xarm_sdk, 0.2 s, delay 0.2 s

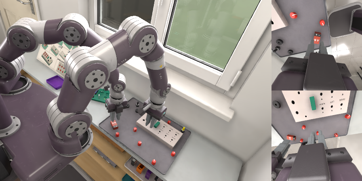R 403 -300 860, 0 0 -100, 0 -100 0, 14. L 347 -129 811, 0 0 -100, -90 44 0, 21. Base. Camera -137 -519 1507, 66 41 -63, 60 -79 13
right.set_servo_cartesian([402.6, -300.2, 860.5, -179.9, -0.1, -0.1])
right.set_gripper_position(125)
left.set_servo_cartesian([347.4, -129.0, 811.2, 180.0, -0.2, -116.2])
left.set_gripper_position(186)
base.move(0.0, 0.0, 0.0)

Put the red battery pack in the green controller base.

right.set_servo_cartesian([402.7, -300.1, 860.4, -180.0, -0.1, -0.1])
left.set_servo_cartesian([346.3, -127.5, 778.8, 179.9, -0.2, -116.2])
left.set_gripper_position(340)
base.move(0.0, 0.1, 0.0)
